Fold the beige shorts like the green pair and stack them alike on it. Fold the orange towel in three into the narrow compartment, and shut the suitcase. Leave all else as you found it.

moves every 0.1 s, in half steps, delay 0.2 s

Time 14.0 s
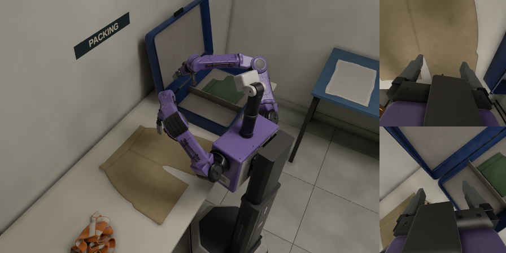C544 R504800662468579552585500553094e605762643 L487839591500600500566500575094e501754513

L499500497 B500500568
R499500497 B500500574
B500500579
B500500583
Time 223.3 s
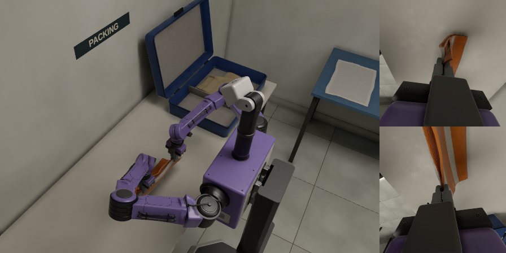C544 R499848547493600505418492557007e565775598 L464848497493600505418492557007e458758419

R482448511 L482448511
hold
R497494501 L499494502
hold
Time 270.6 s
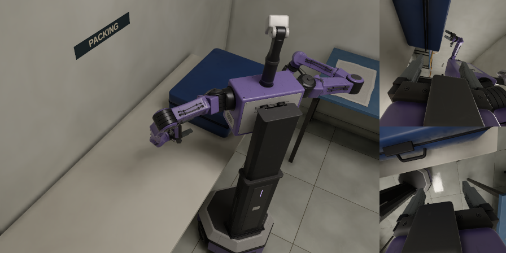C544 R664829693477597512551501586094e736774626 L522837603582499557497400502092e488765532

hold
hold
hold
hold
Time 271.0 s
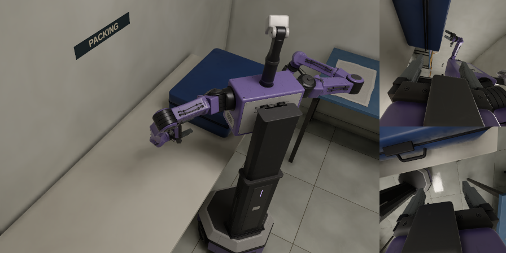C544 R664829693477597512551501586094e736774626 L522837603582499557497400502092e488765532

hold
hold
hold
hold
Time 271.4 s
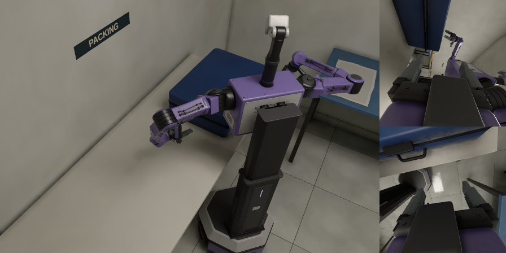C544 R664829693477597512551501586094e736774626 L522837603582499557497400502092e488765532

done
